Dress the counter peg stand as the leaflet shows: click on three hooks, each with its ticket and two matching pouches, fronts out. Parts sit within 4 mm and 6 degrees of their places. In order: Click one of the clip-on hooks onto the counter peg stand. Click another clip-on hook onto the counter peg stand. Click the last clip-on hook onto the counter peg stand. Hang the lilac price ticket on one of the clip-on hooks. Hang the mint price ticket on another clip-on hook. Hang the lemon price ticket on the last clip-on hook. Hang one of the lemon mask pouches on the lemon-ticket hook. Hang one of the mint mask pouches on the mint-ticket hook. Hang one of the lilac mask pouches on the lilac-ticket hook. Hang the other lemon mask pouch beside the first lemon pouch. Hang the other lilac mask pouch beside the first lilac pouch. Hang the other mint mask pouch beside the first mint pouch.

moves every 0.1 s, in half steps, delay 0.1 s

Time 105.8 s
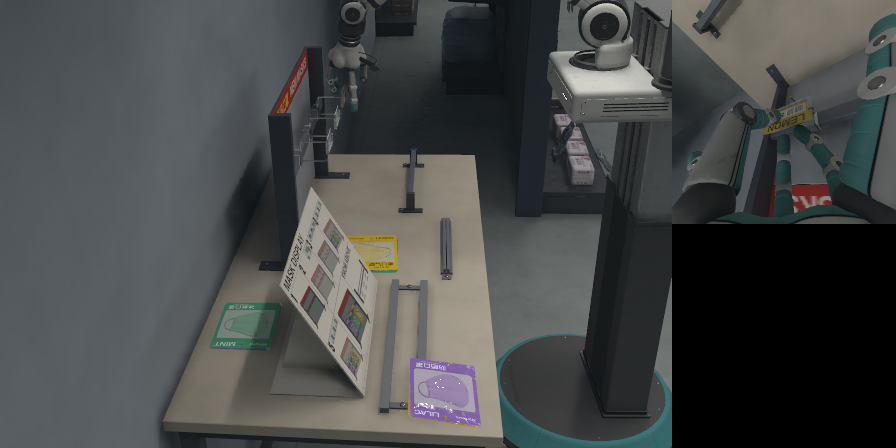C529 R500676781486596526401484505024t500480646i612464629m512517647r488516647l389464631e596567741

R503446500
R503464500
hold
R502498501
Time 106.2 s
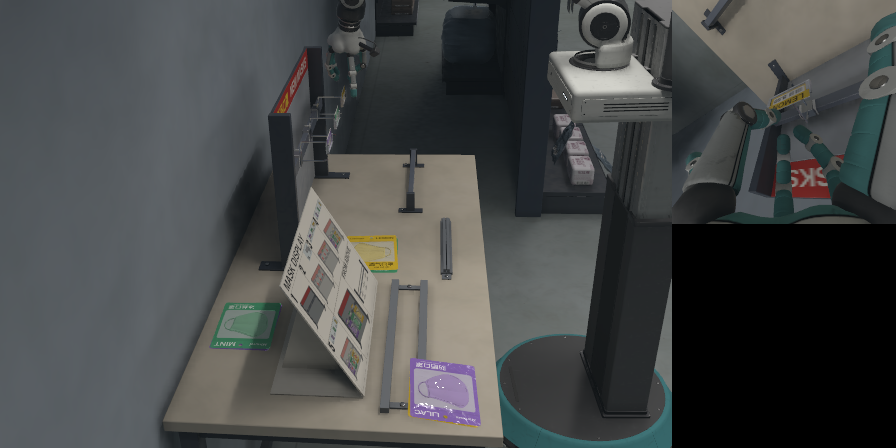C529 R500669781486596526401484505024t500480646i612464629m512517647r488516647l388464630e598565741

hold
hold
hold
R516484499t500496501m502502500r499503500
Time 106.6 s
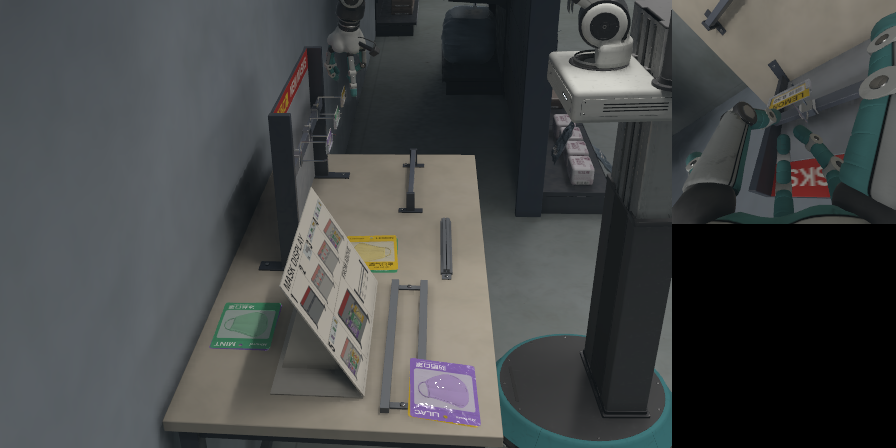C529 R500669781486596526401484505025t500480646i612464629m512517647r488517647l388464630e598565741

R530470497t500492501m504505500r496506500
R553472494t500490501m506508500r495508500
R575488492t500489500m507509500r493509500
R587500491t500489500m507510500r493509500
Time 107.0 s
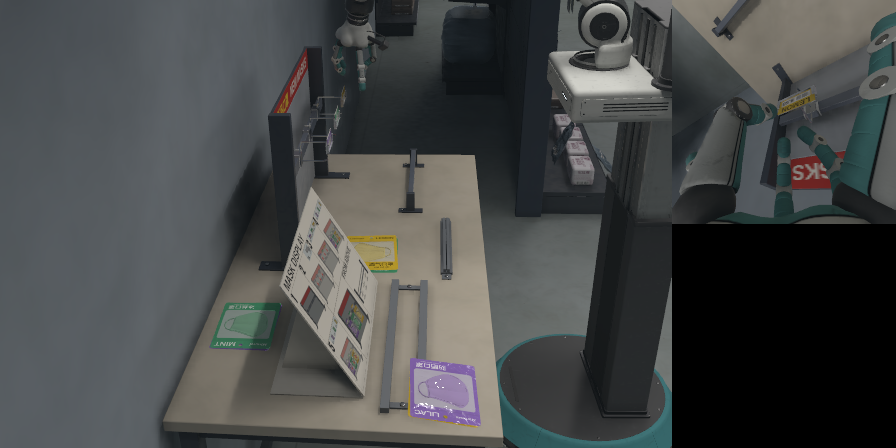C529 R510665779486596526401484505043t500470647i612464629m517524647r483524647l388464630e606556739

R589508493t500489500m507510500r493509500
R580514491t500489500m507510500r493509500
R567514492t500489500m507509500r493510500
R552512496t500489500m507509500r493510500
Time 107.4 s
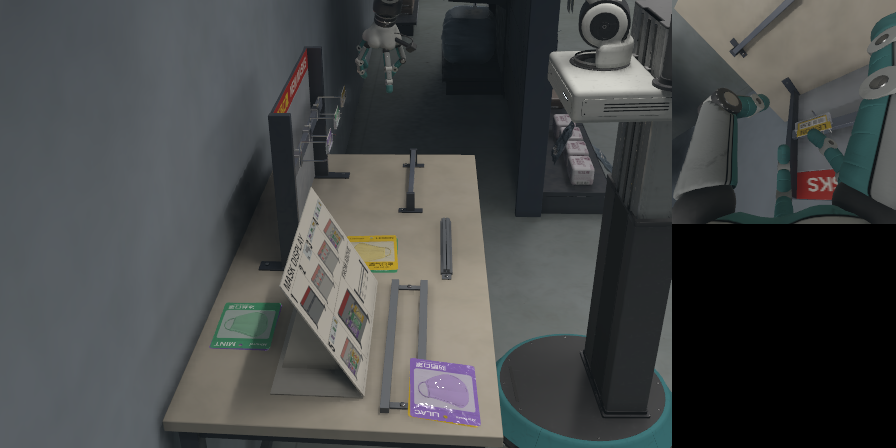C529 R528668777486596526401484505075t500454647i612464629m527537647r473536647l388464630e616549737

R540508496t500489500m507509500r493510500
R523504499t500489500m507510500r493509500
Rt500489500m507510500r493509500
Rt500489500m507510500r493510500
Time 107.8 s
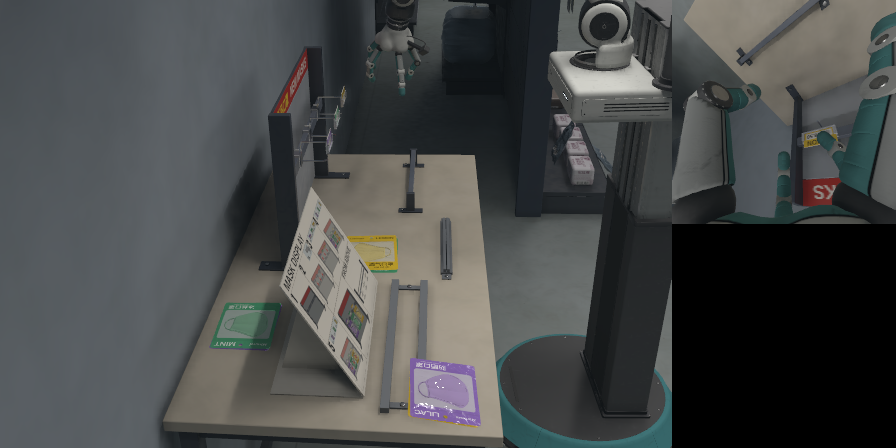C529 R532669777486596526401484505103t500440647i612464629m535548647r465548647l388464630e619547737

Rt500489499m507509499r493510499
R503498500t500489499m507509499r493510499
Rt500489500m507509500r493509500
Rt500489500m507510500r493509500
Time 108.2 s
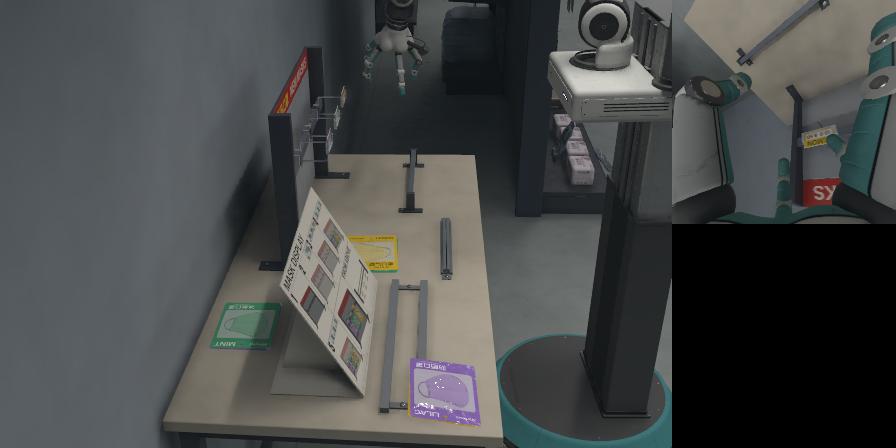C529 R532669777486596526401484505128t500427647i612464629m542558647r457558647l388464630e619547737

Rt500490500m507509500r494509500
Rt500490500m506509500r494509500
Rt500490500m506509500r494509500
R503506502e500508500
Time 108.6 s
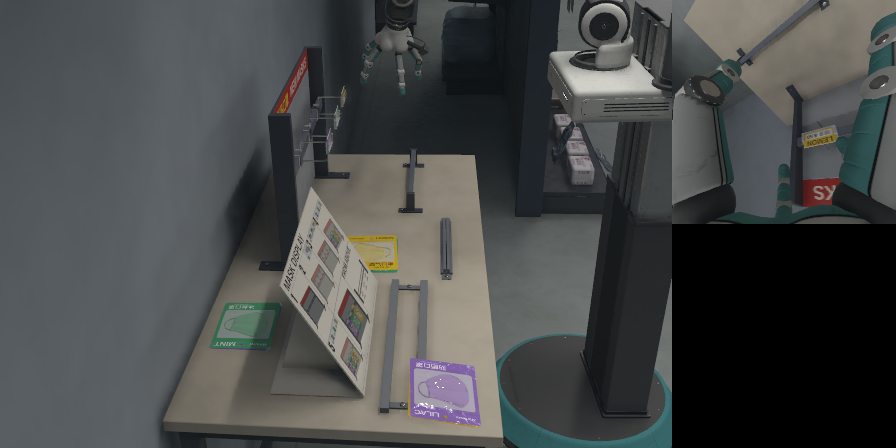C529 R532669777486596526401484505158t500412647i612464629m552572647r448572647l388464630e619547737

R503516502e500518500
R503526500e500528500
R503534500e500536500
R503542500e497542500
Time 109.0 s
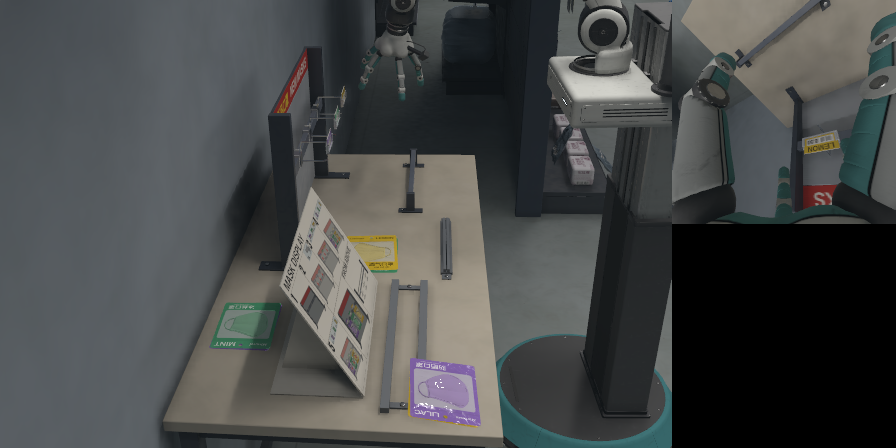C529 R532674777486596526401484505158t500410647i612464629m553573647r447573647l388464630e619553737

R502550501e493546503
R502550501e493546503
R502544501e499544502
R504538501e502542501
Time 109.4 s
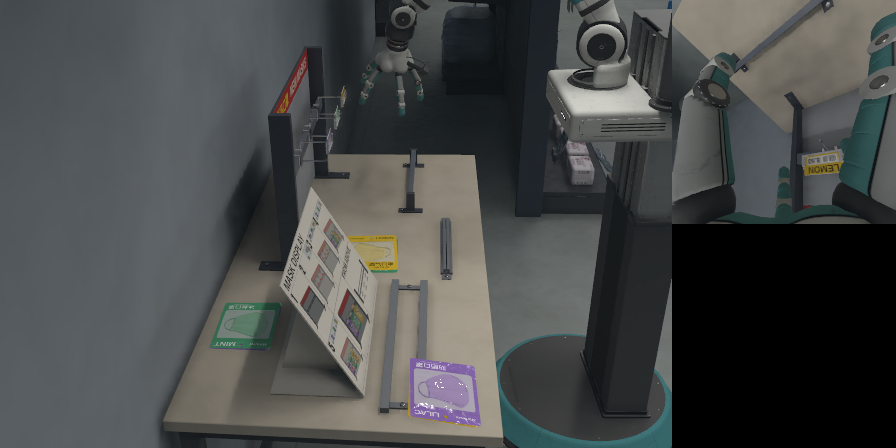C529 R532685777486596526401484505158t500410647i612464629m553573647r447573647l388464630e618563737

R504538501e500542500
R502540501e499542502
R502540501e499542502
R502540501e500542500
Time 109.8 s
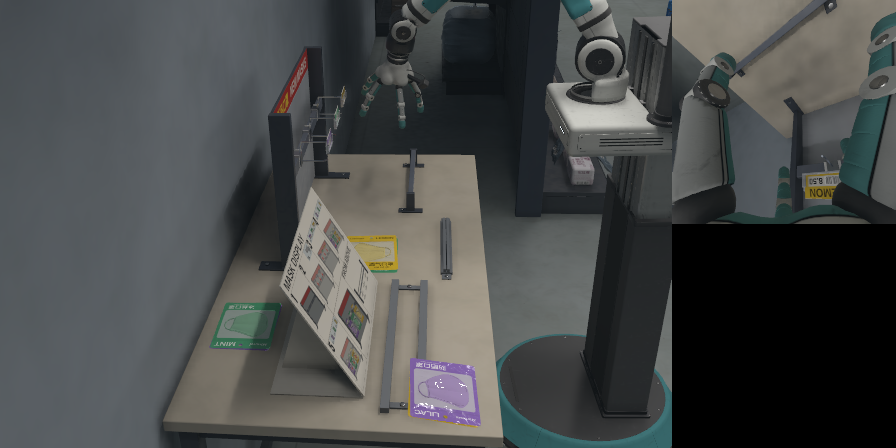C529 R532695777486596526401484505158t500410647i612464629m553573647r447573647l388464630e618572737

R503538500e500542500
R503538500e500542500
R503540500e500542500
R502542501e499544502
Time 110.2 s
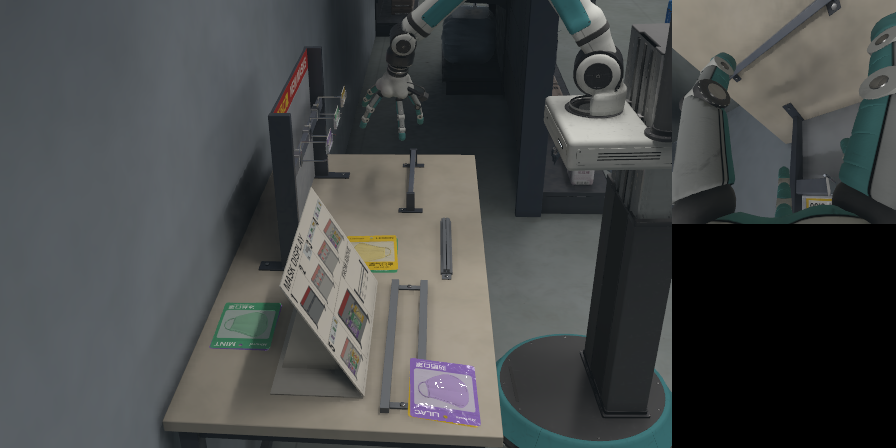C529 R532703777486596526401484505158t500410647i612464629m553573647r447573647l388464630e618581737

R502540501e500542500
R502538501e500542500
R503538502e500542500
R502542501e499542502
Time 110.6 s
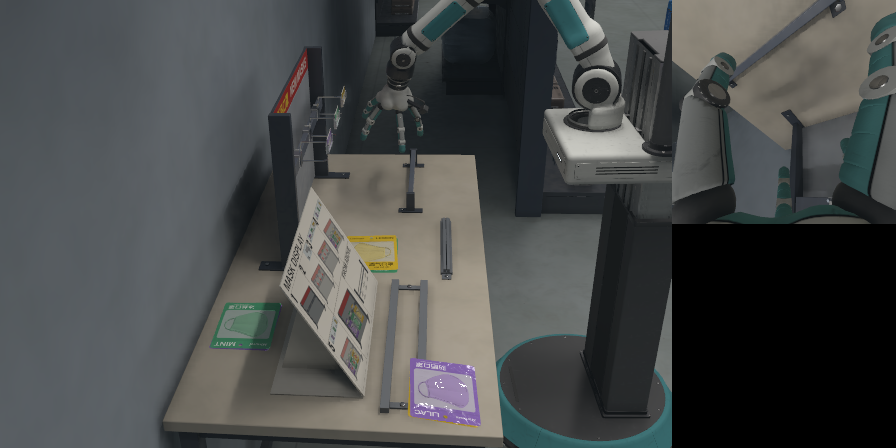C529 R532712777486596526401484505158t500410647i612464629m553573647r447573647l388464630e618590737

R503542500e499542502
R503538500e500540500
R503534500e503538500
R502528501e506538499
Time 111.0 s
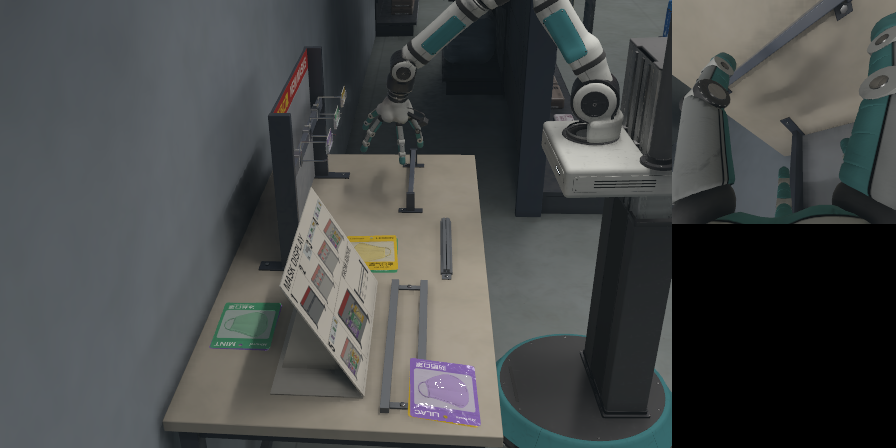C529 R532722777486596526401484505158t500410647i612464629m553573647r447573647l388464630e618599737

R502518501e506528499
R502506501e503514500
hold
hold
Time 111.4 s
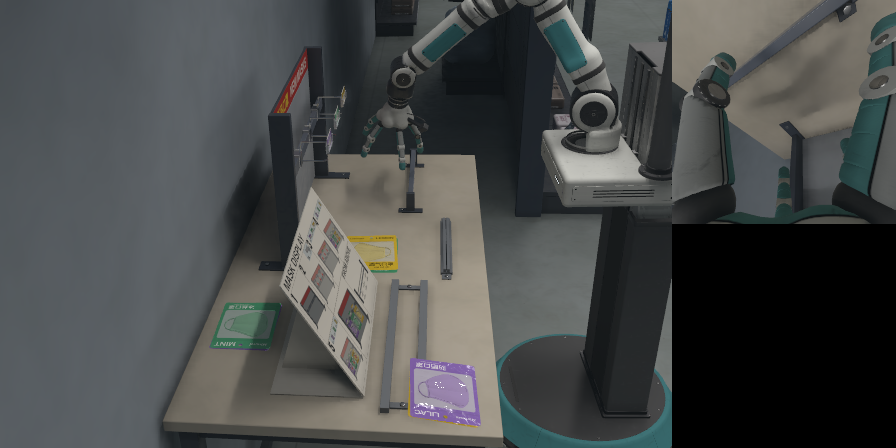C529 R532723777486596526401484505158t500410647i612464629m553573647r447573647l388464630e619602737

R498500479498500499500
R493498455
R486496433496500499500
R483496417494500498500
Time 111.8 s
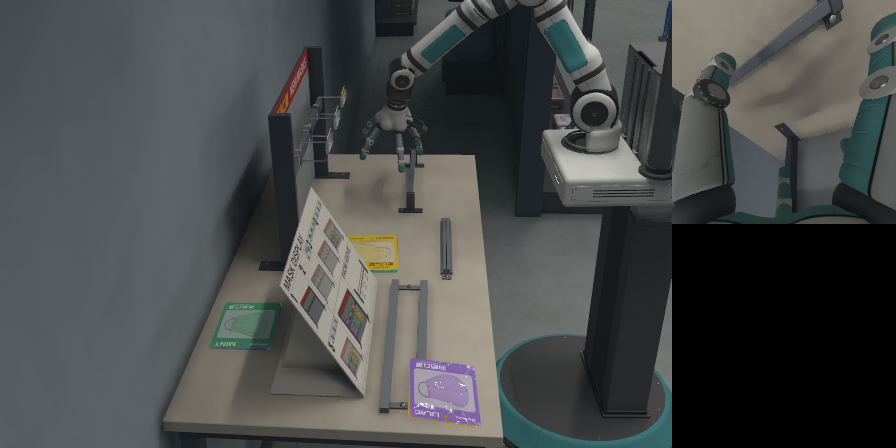C529 R530723766487596523401485505158t500410647i612464629m553573647r447573647l388464630e619602734

R482496406492498497500
R481498400494498495500
R480500402492500497500
R478502400491500496500
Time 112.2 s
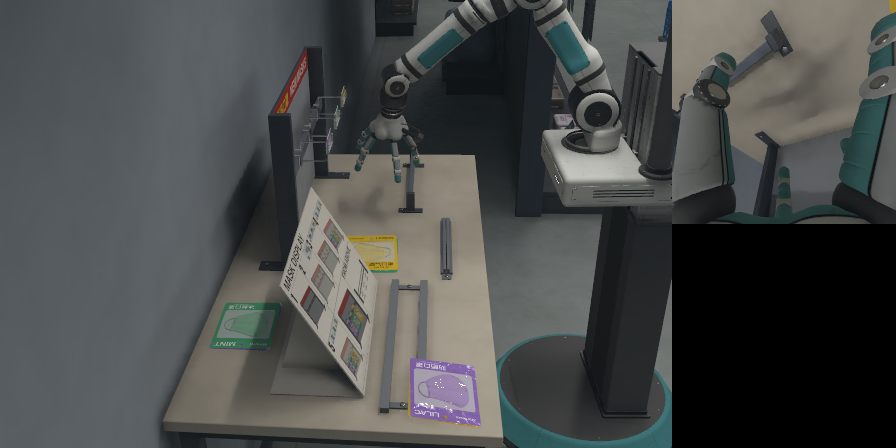C529 R525723744490598519401488506158t500410647i612464629m553573647r447573647l388464630e616603728

R481504400489498495500
R479506399491498496500
R480508402491498496500
R480510402489498495500
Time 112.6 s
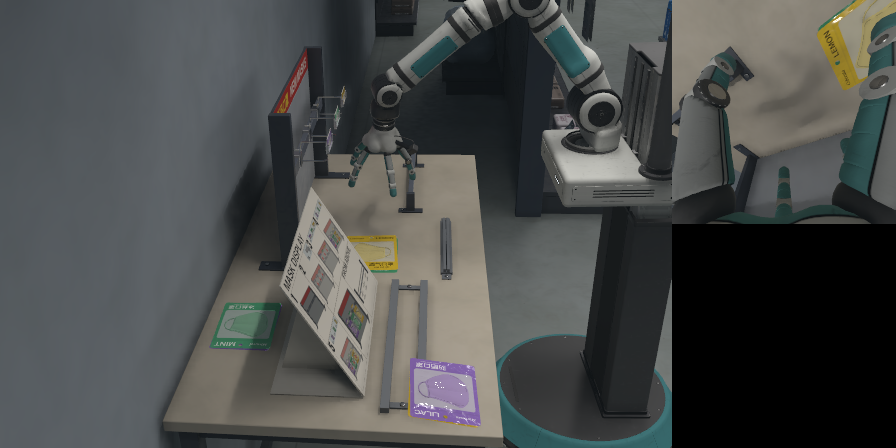C529 R521724724493599513400492505158t500410647i612464629m553573647r447573647l388464630e611606721

R480514402489498495500
R480518402491500496500
R480524404491500496500
R480530407490498497500
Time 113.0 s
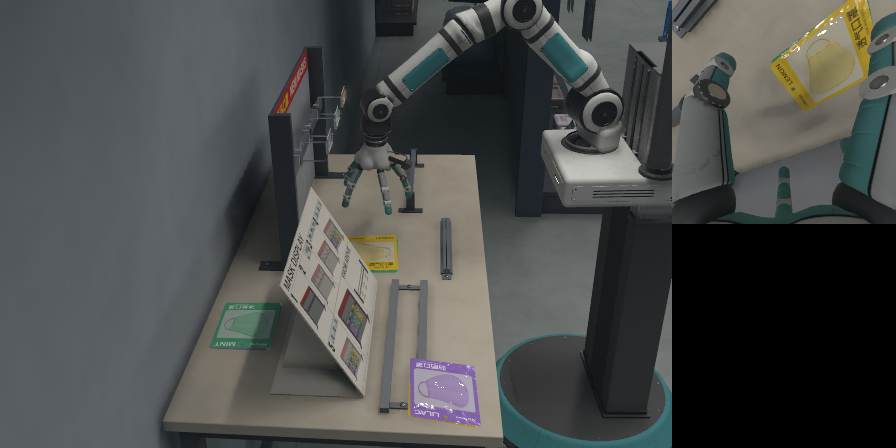C529 R516729702497600507400496505158t500410647i612464629m553573647r447573647l388464630e604613713

R483538411491498499500
R486546421492500497500
R489554440492500497500
R492556463
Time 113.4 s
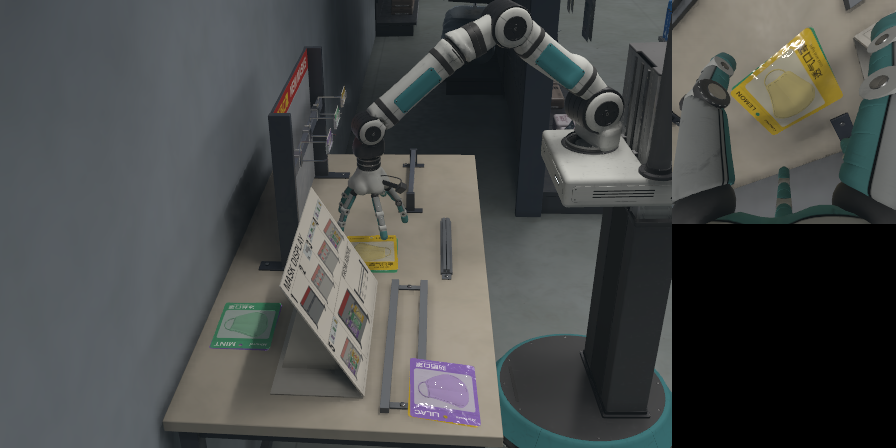C529 R512741684500600501400500505158t500410647i612464629m553573647r447573647l388464630e596621706

R497550480
R500538493497500500500
R502520501
hold
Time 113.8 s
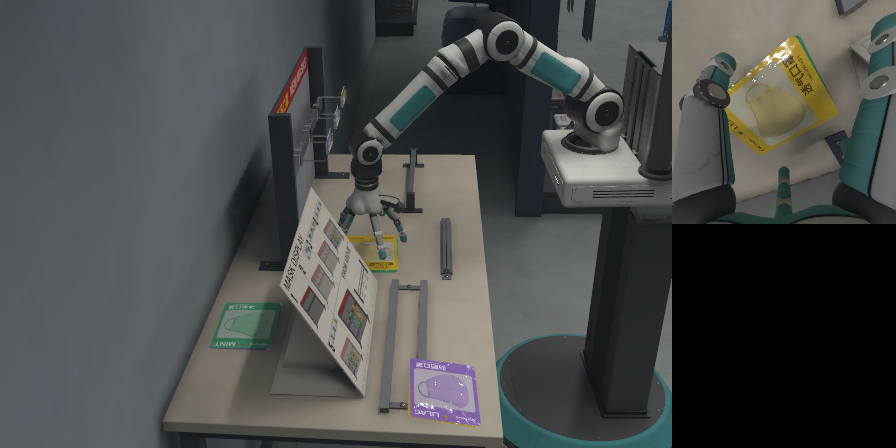C529 R512748682500600500400500505158t500410647i612464629m553573647r447573647l388464630e593626705

hold
hold
R502498501
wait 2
R500514503
R500530503
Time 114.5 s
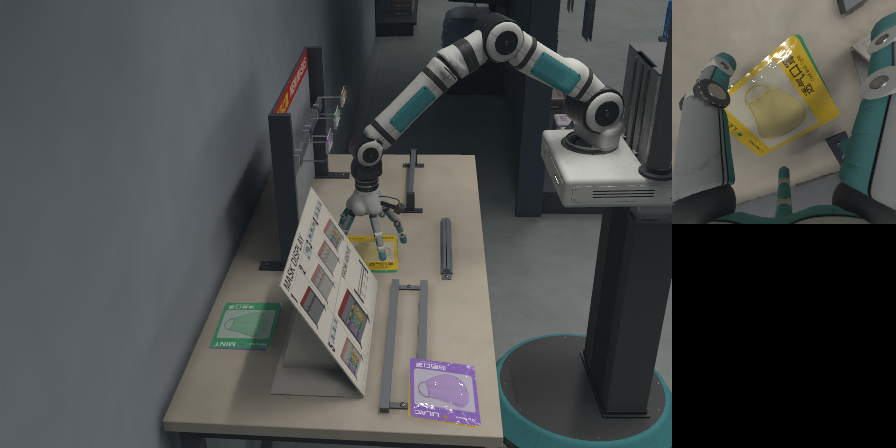C529 R512749682500600500400500505158t500410647i612464629m553573647r447573647l388464630e592627705

R502536504
R503532502
R502526501
R502522501
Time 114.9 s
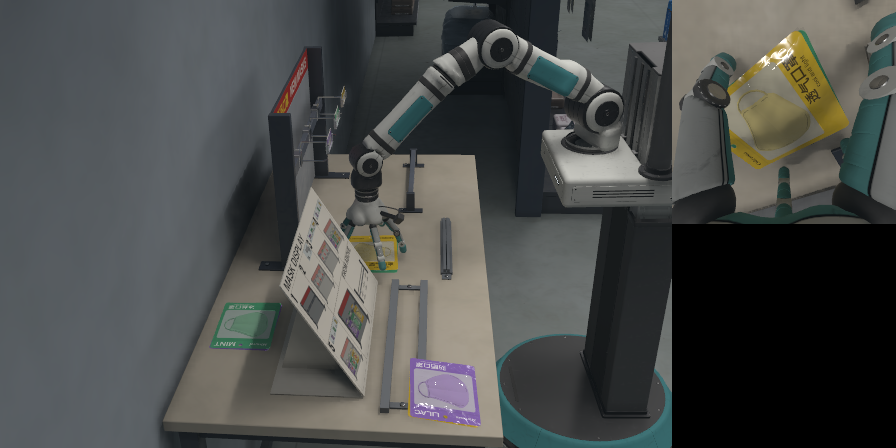C529 R512757682500600500400500505158t500410647i612464629m553573647r447573647l388464630e590631704

R502514501
R503508502
hold
hold
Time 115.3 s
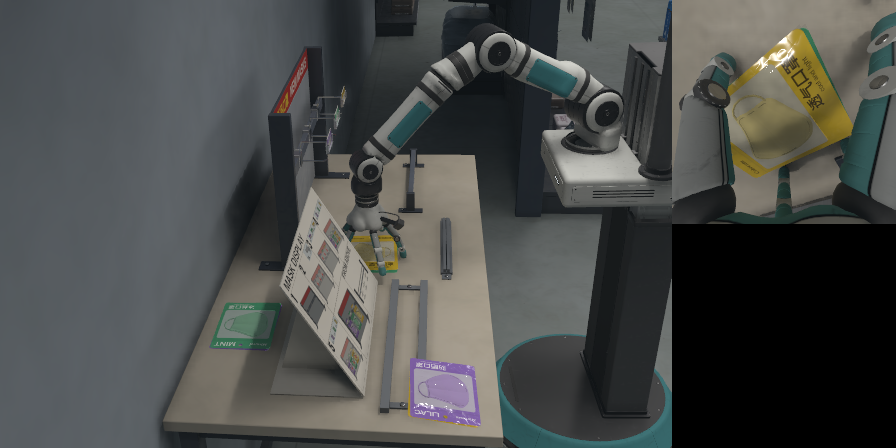C529 R512759682500600500400500505158t500412647i612464629m551571647r449571647l389464631e589632704

R502498501
hold
Rt500502500m499498500r501499500l499500499
Rt500505500m497496500r503496500
Rt500508500m495493500r505493500
Rt500510500m494492500r506492500
Rt500501500i500500501m500499500r500499500
Ri499500501r499501500l500500499
Rt500499501i497501503
